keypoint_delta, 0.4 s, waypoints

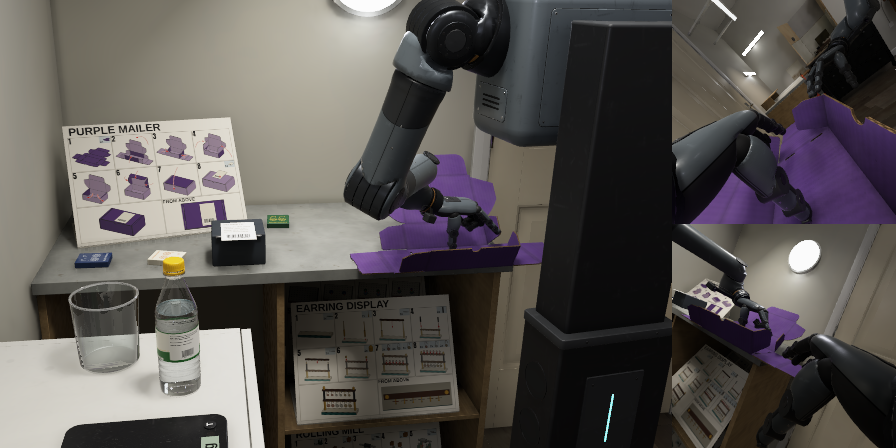R 555 592 1436, -57 76 31, -39 -58 72, 96, tips 17 -13 122, 29 106 123, 6 107 125, -18 107 121. L 338 565 1552, 39 90 19, -87 43 -25, 71, tips 17 13 122, 29 -105 124, 6 -44 75, -13 -40 67. Base. Camera 1457, 1 33 95, 100 -2 0

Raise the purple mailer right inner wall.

R515572492468481552520450543t500500500i500501500m500500500r500500500 L500509499503498501495501499t500500499i500500500m500500500r500500500 B500500500
